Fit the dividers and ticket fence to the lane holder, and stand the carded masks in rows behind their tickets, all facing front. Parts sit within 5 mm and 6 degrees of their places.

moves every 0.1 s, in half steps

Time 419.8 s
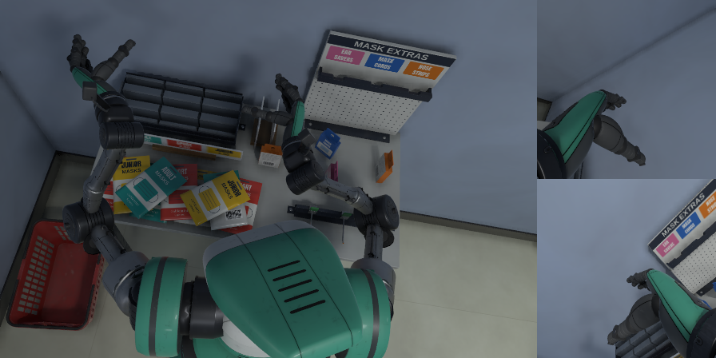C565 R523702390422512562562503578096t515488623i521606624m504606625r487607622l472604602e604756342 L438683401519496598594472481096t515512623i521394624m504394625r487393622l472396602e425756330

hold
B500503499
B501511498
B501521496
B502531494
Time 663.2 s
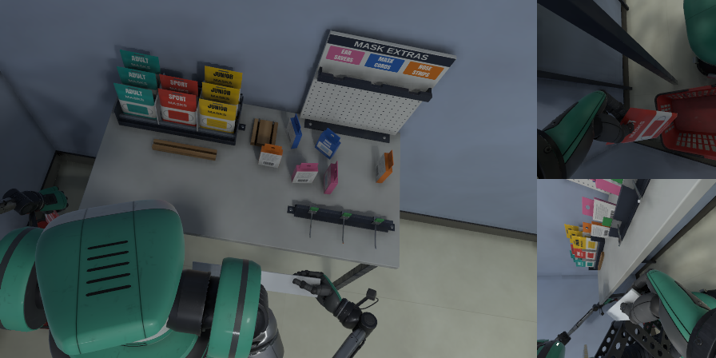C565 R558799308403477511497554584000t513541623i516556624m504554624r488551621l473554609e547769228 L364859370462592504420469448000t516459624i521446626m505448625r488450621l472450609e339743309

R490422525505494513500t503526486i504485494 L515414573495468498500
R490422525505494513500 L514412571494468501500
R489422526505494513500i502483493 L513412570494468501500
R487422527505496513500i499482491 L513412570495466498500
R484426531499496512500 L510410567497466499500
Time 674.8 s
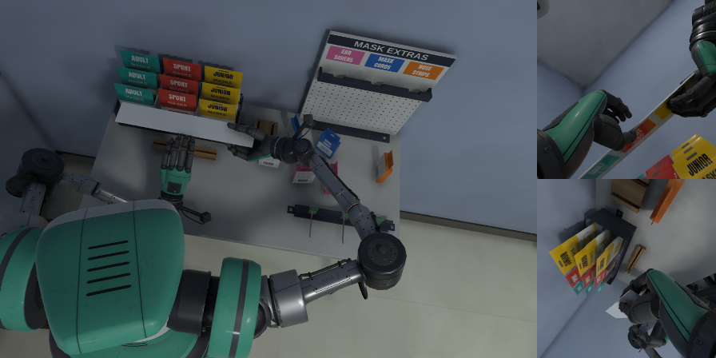C565 R506752396409483537486599510000t517541623i521555624m505555624r488553622l473554609e585710301 L479753384514484598489598518023t515472624i521435626m504433625r488434622l473432609e393752356

L492502545t500497500i500503500m500504500r500503500l500503500e479518486
L500502543502502499500t500495499i500503499m500501500e487520489
L504500534t500501500i500501500m500501500e494516492
Rt496526487 L503500519t500497500i500504500m500504500r500505500l500505500e500508496
L501498506t500498501i500503501l500505500
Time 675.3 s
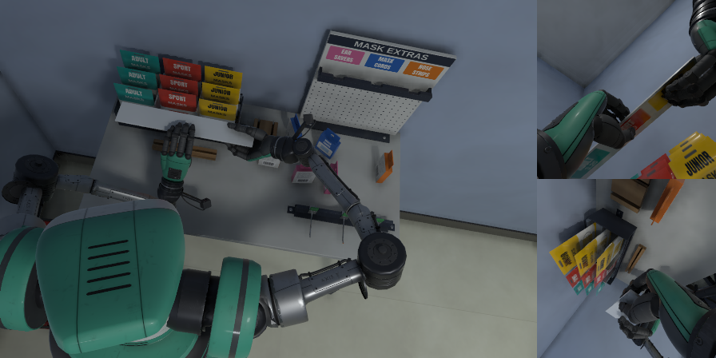C565 R506751396409483537486599510000t516541623i521555624m505555624r488553622l473554609e585710300 L479753393515483597490598519013t515467624i521440625m504438625r488439622l473437609e390756354

Li500503500m500504500
Lt500497499i500502499m500501500
Lt501490497i500506498m500503499r500506500l500505500
L500500500t500496500i500504500m500504500r500504500
Lt499501501i500502501r500505500l500506500
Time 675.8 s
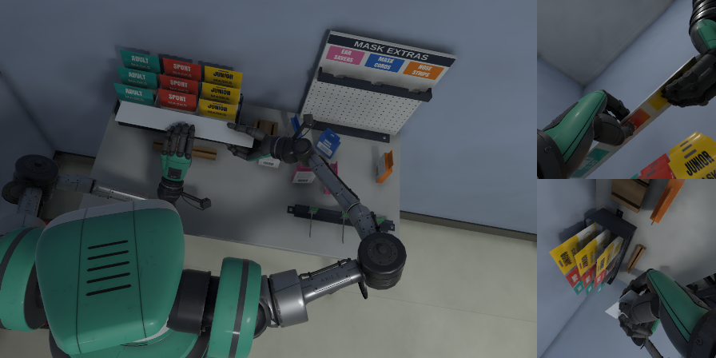C565 R506751396409483537486599510000t516541623i521554624m505555624r488553622l473554609e585710301 L479753393515483597490598519004t516462624i521444625m504443625r488445622l473443609e389756354

Lt499505501i500497501m500503501r500505500l500505500
Lm500504500r500504500l500503500
Lm500505500
Lt500497499i500502499m500500499
Lt501488497i500507498m500501499
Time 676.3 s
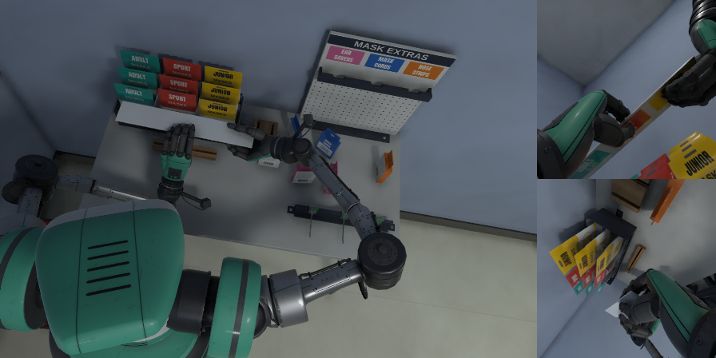C565 R506752396409483537486599510000t516541623i521554624m505555624r488553622l473554609e585710301 L479753393515483597490598519004t515464624i521443625m504447625r488449622l472447609e390756354

Lt500495500i500505500m500502500
Lt500502501i500501501
Lt501494498i500502499m500500499r500502499
Lt502485494i499506497m500501498
Lt502479491i499508495m500503497r500502499
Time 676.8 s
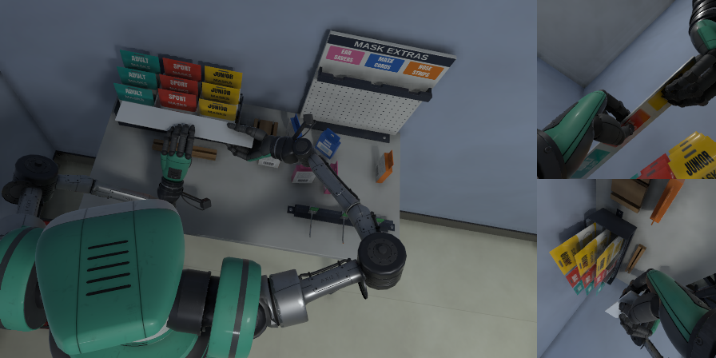C565 R506751396409483537486599510000t516541623i521554624m505555624r488553622l473554609e585710301 L479754393515483597490598519000t515461623i521445625m504447624r487449622l472447609e390756354

Lt502482492m500504498
Lt502482493i500510496m500505498r501503499l500501500
Lr501504498
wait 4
L499498498
hold
hold
Rt498522489i499487494m500497498r500497499 L500498500
Rt498509497i500495498m500499499r500499500
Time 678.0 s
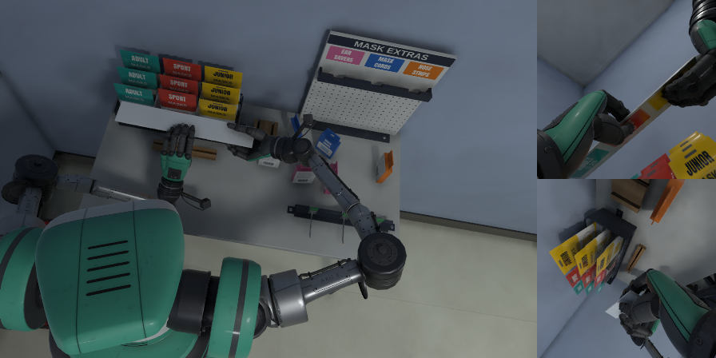C565 R506751396409483537486599510000t516541623i520554624m505555624r488553622l473554609e585710301 L479753393515483597490598519000t516460623i521445625m504447624r488449621l472448609e389756354

Rt500499500i501500500m500501500r500501500
Rt500499500i501501500m500501500r500501500l500502500
Rt500499499i500502500m500502500r500502500l500503500
Rt500499499i500502500m500503500r500503500l500503500
Rt500495500i500505500m500505501r500506500l500506500 Lt500482493r500503499
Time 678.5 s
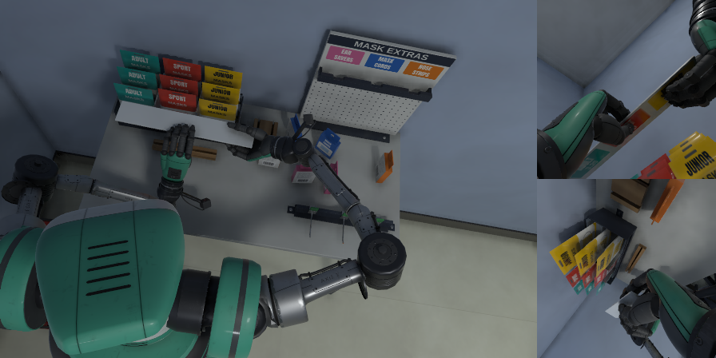C565 R506751396409483537486598510005t516537623i521557624m505557624r487556622l473557609e585710301 L479753393515483597490598519000t516460623i521445625m504447624r488450621l472448609e389756354

Rt499493501i500506501m500505501r500508500l500508500
Rt499493501m499504501l499507500
Rt499497501l499505500
Rt500498500i500502500m499502500r500502500l500503500
R499500498502500499500t500494500i500507500m500508500r500507500l500508500
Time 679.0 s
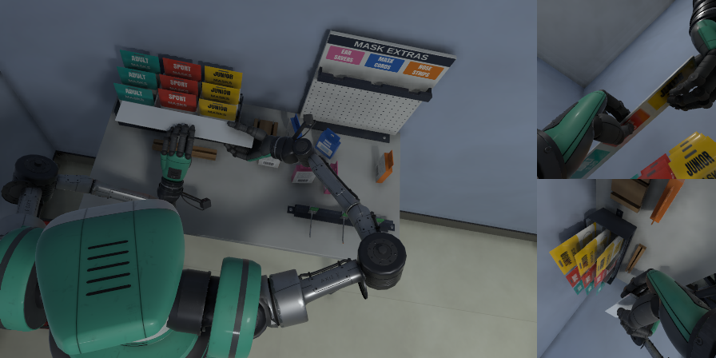C565 R506751396409483537486598510018t515530624i521563625m504563625r487564622l472566609e585710301 L479753393515483597490598519000t515460624i521445625m504447624r487450622l472448609e389756354

Rt500493500i500507500r500507500
hold
R500498500i500502500
hold
R503498501
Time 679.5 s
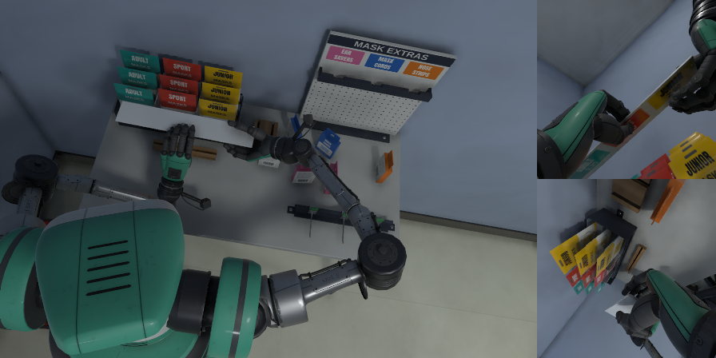C565 R506751396409483537486598510032t515523624i521570625m504570625r487571622l472573609e585710300 L479753393515483597490598519000t515460624i521445625m504447624r487450622l472448609e389756354

R519498497 L483500502
R539498493 L462500504
R555498490 L449500506
R562498486 L447502507
R563494474 L460508509489500501500
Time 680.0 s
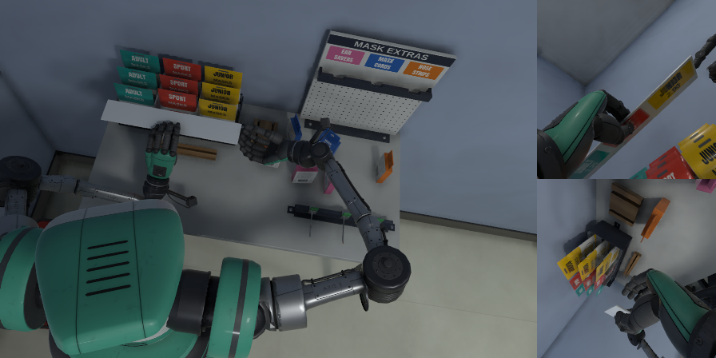C565 R518751394409483537486598510032t515523624i521570625m504570625r487571622l472573609e587713294 L468754395515484598490598518000t515460624i521445625m504447624r487450621l472448609e381754351

R559490461500500500500 L477516512475498504500e471488492
R549490455 L490518512467498506500
R534490458 L498520510465500507500
R518494473 L501522511465500507500
R504498491 L499522512462498506500
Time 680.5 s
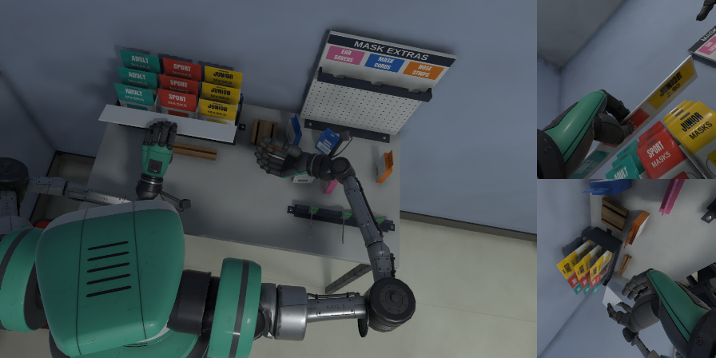C565 R528749385409483537486598510032t515523624i521570625m504570625r487571622l472573609e590720280 L466761398514515598485598487000t515460624i521445625m504448624r487450621l472448609e374752349

R500500500 L499522512462500506500e488490499
L501522511465500507500
L501520511465500507500
L502520513463500508500
L500520513463500508500
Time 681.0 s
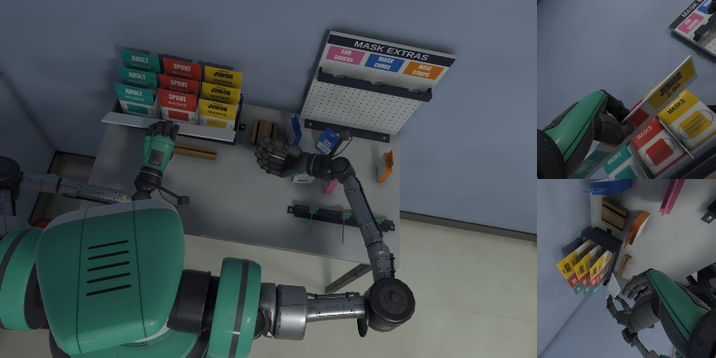C565 R528749385409483537486598510032t515523624i521570625m504570625r487571622l472573609e590721280 L467769401512548587479587455000t515460624i521445625m504448624r487450621l472448609e372750349

L500522513464500505500e495484503
L500522513464500505500e496482506
L500522513463500508500t499483493r501503499e498484505
L500528518465500507500e500488504
L502532521467500506500e505488506
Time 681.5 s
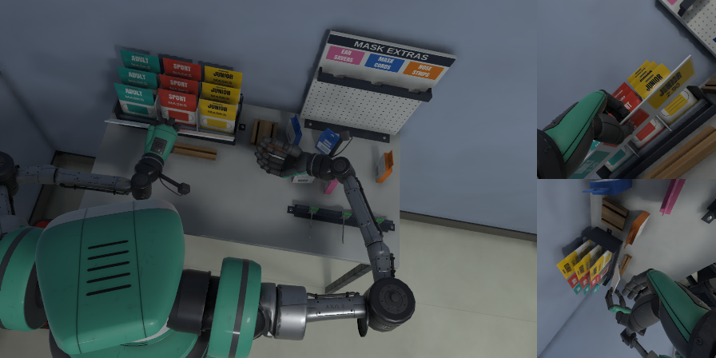C565 R528749385409483537486598510032t515523624i521570625m504570625r487571622l472573609e590721280 L467777404509574566476566429000t515460624i521445625m504448624r488450622l473448609e371746350

L503542528467500506500e511494508
L505550536469500505500e514498509
L503550537472500503500e515500508
L503542532479500502500e514500506
L503526519487500502500
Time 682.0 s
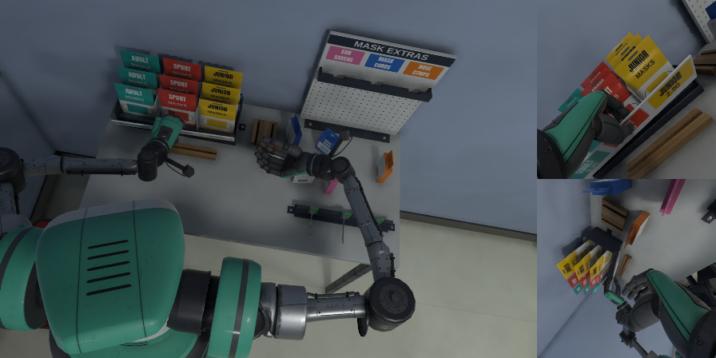C565 R528749385409483537486598510032t515523624i521570625m504570625r487571622l472573609e590720280 L467790412506589546474545415000t515460624i521445625m504448624r488450622l472448609e374745352

hold
hold
hold
L496508502
L494516505499500503500
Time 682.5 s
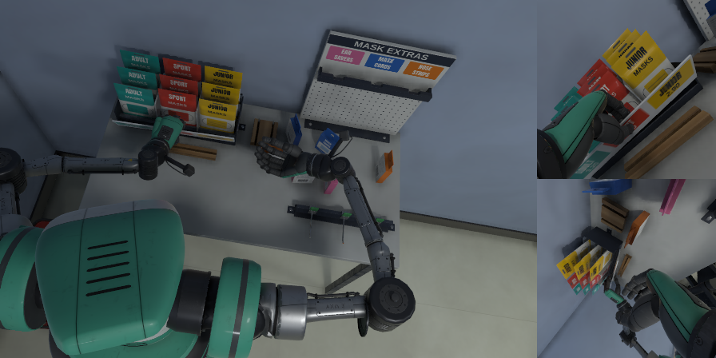C565 R528749385409483537486598510032t515523624i521570625m504570625r487571622l472573609e590720280 L467792412506589545474545414000t515460624i521445625m504448624r488450622l473448609e375746352

L492520506497500504500
L496516505497500504500
L497510504
hold
hold
hold
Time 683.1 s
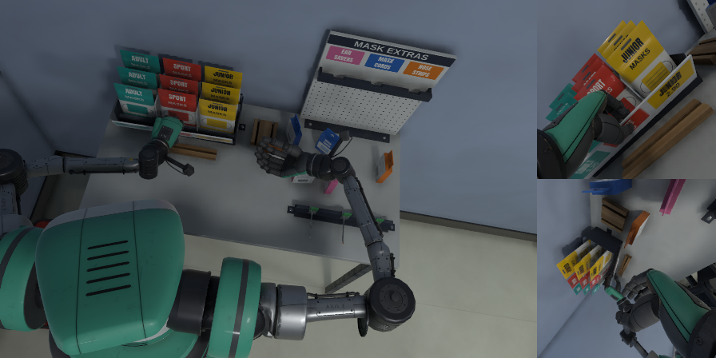C565 R528749385409483537486598510032t515523624i521570625m504570625r487571622l472573609e590720280 L466795413504590544473543414000t515460624i521445625m504448624r488450622l473448609e375747352

L501500502500496500500
L503500505500494500500
L507500505
L510500502
L508498503500502500500
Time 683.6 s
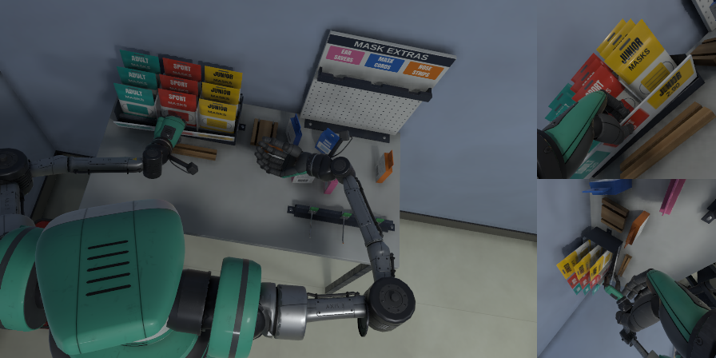C565 R528749385409483537486598510032t515523624i521570625m504570625r487571622l472573609e590720280 L468795414503590543475543413000t515460624i521445625m504448624r488450622l473448609e378747353

L501498506500504500500
L500498509500506500500
L498500510500506500500
L497500508500504500500
L496500506500502500500
